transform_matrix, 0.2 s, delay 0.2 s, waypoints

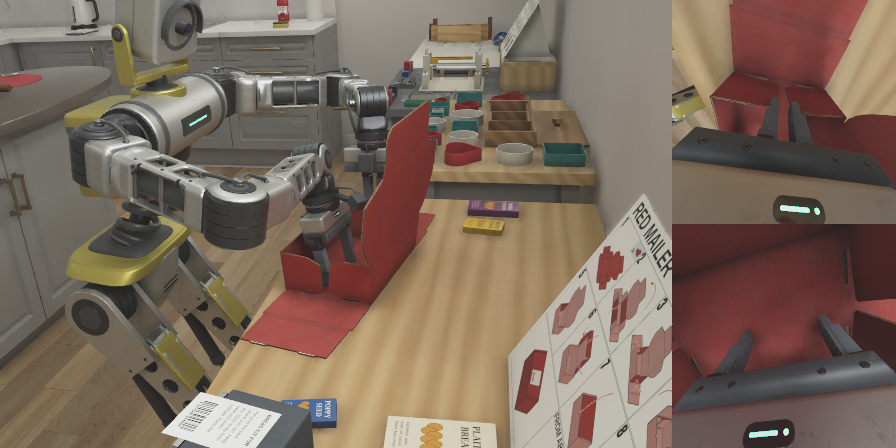R 386 -51 17, 21 -4 -98, -18 -98 0, 89. L 427 102 81, 5 -16 -99, 98 -17 8, 14. Base. Camera 678 -1076 570, -25 88 -40, 97 25 -5
right matrix: 0.962 -0.180 0.207 0.386 -0.176 -0.984 -0.037 -0.051 0.211 0.000 -0.978 0.017; gripper: 0.089
left matrix: 0.178 0.983 0.049 0.427 0.973 -0.169 -0.156 0.102 -0.145 0.075 -0.987 0.081; gripper: 0.014
base: 0.000 0.000 0.000

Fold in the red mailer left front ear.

right matrix: 0.963 -0.182 0.199 0.385 -0.178 -0.983 -0.038 -0.053 0.203 0.001 -0.979 0.018; gripper: 0.090
left matrix: 0.180 0.983 0.038 0.427 0.974 -0.173 -0.148 0.102 -0.139 0.063 -0.988 0.070; gripper: 0.009
